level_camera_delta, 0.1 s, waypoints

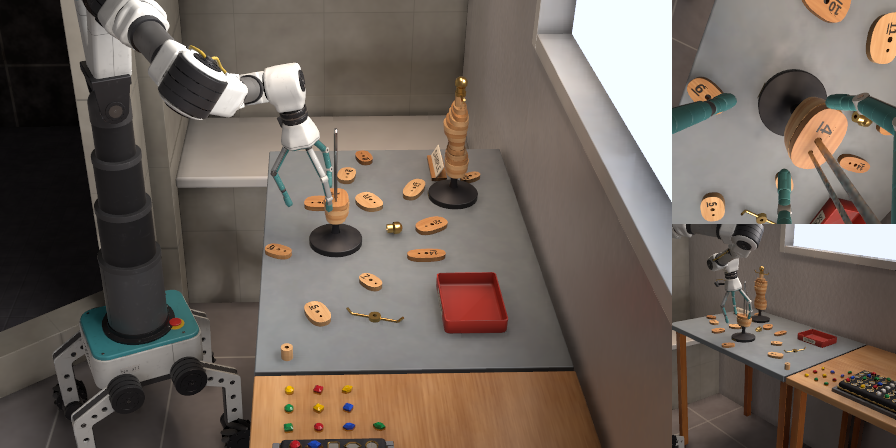R -44 1160 1908, 21 98 1, 98 -21 -1, 105, tips 0 -62 199, 50 27 200, -49 29 199. Base. Camera 1285, 0 54 84, 100 0 0

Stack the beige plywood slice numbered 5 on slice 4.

R460490450498490505504t500501500i503502500m497501500 B500500500
